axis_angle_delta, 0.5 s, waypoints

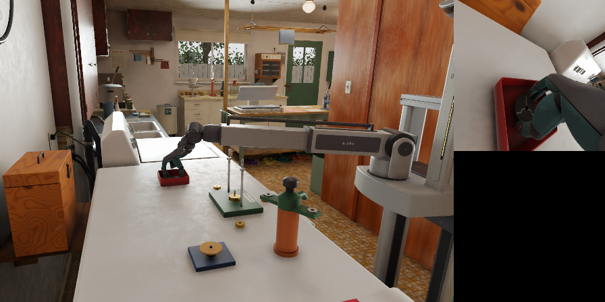R 904 -186 959, -5 -6 -100, 82 -57 -1, 51, tips 14 13 122, 24 78 123, 6 79 123, -8 28 64, -17 30 56. Base. Camera 919 1143 1414, -18 -95 -25, -98 18 2

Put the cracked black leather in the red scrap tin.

position: 0.0 0.0 0.9; rotation: -0.04 -0.11 0.99 0.5; gripper: 6.4; thumb: 0.0 -0.8 0.0; index: -0.1 1.0 0.0; middle: 0.0 0.8 0.0; ring: 0.0 0.0 0.3; little: 0.0 0.0 0.2
base: 0.0 0.0 0.0
